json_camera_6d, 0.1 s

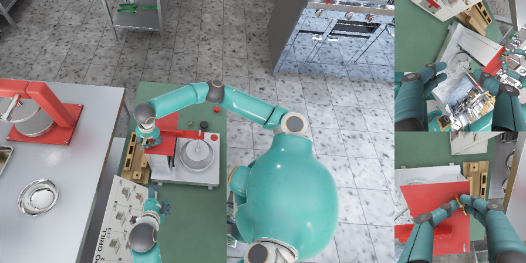R -202 51 934, -11 47 87, -99 -12 -6, 6, tips 0 -12 144, 12 8 145, -12 14 146. L -137 239 818, 4 -19 98, -38 -91 -16, 51, tips 0 34 146, 12 -33 147, -12 -33 147. Base. Camera 1174, 5 -48 -88
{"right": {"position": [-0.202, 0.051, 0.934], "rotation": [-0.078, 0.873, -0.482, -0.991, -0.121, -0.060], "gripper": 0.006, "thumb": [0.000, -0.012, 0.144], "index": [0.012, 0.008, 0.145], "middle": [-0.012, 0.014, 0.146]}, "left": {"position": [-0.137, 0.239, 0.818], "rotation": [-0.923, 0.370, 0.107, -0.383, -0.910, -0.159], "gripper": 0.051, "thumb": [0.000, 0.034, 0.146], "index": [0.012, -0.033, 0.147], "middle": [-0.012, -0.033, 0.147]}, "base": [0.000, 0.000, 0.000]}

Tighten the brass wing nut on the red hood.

{"right": {"position": [-0.202, 0.050, 0.935], "rotation": [-0.072, 0.874, -0.481, -0.991, -0.117, -0.062], "gripper": 0.007, "thumb": [0.000, -0.014, 0.144], "index": [0.012, 0.009, 0.144], "middle": [-0.012, 0.018, 0.147]}, "left": {"position": [-0.137, 0.239, 0.818], "rotation": [-0.923, 0.370, 0.107, -0.383, -0.910, -0.158], "gripper": 0.050, "thumb": [0.000, 0.034, 0.145], "index": [0.012, -0.034, 0.147], "middle": [-0.012, -0.033, 0.147]}, "base": [0.000, 0.000, 0.000]}
